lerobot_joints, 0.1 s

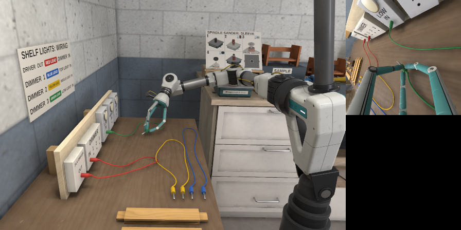R joints 97 82 -99 84 -41 57 -79, 638 -375 33, 37 64 -67, -34 -58 -74, 11, tips 0 -10 198, 11 5 199, -12 5 199. Torso joints 185. Base. Camera 542 757 529, -2 -94 -35, -100 1 3
{"j1.pos": 97.2, "j2.pos": 81.9, "j3.pos": -99.0, "j4.pos": 83.8, "j5.pos": -41.1, "j6.pos": 56.5, "j7.pos": -79.0, "grip.pos": 6, "thumb_x.pos": 0.0, "thumb_y.pos": -10.1, "thumb_z.pos": 198.1, "index_x.pos": 11.1, "index_y.pos": 4.8, "index_z.pos": 198.6, "middle_x.pos": -11.7, "middle_y.pos": 5.2, "middle_z.pos": 198.6, "t1.pos": 184.7, "forward.pos": 0.0, "left.pos": 0.0, "turn_left.pos": 0.0}

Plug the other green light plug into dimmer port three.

{"j1.pos": 98.8, "j2.pos": 82.1, "j3.pos": -97.8, "j4.pos": 83.9, "j5.pos": -42.4, "j6.pos": 58.5, "j7.pos": -76.7, "grip.pos": 0, "thumb_x.pos": 0.0, "thumb_y.pos": -9.4, "thumb_z.pos": 197.9, "index_x.pos": 4.9, "index_y.pos": 3.1, "index_z.pos": 196.5, "middle_x.pos": -5.5, "middle_y.pos": 3.2, "middle_z.pos": 196.7, "t1.pos": 184.7, "forward.pos": 0.1, "left.pos": -0.1, "turn_left.pos": 0.0}
